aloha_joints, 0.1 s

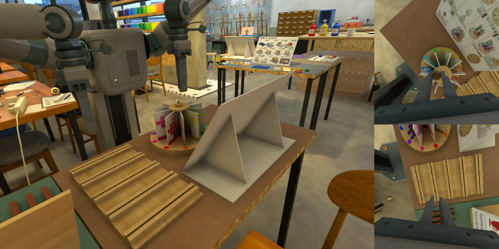R joints 128 60 -120 116 -73 85 -21, 515 -359 189, 0 0 -100, 95 -32 0, 18. L joints 127 14 -115 106 -57 70 139, 512 3 216, -1 1 -100, 88 -48 -1, 29. Torso joints 617. Base. Camera 1090 -546 431, -65 63 -43, 71 70 -6
[2.224, 0.236, -2.002, 1.846, -0.989, 1.216, 2.428, 0.22, 2.233, 1.041, -2.101, 2.017, -1.267, 1.489, -0.365, 0.14, 0.617, 0.000, 0.000, 0.000]

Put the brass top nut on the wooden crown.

[2.236, 0.162, -2.030, 1.790, -0.952, 1.173, 2.573, 0.00, 2.233, 1.039, -2.101, 2.018, -1.267, 1.487, -0.362, 0.14, 0.618, 0.000, 0.000, 0.000]
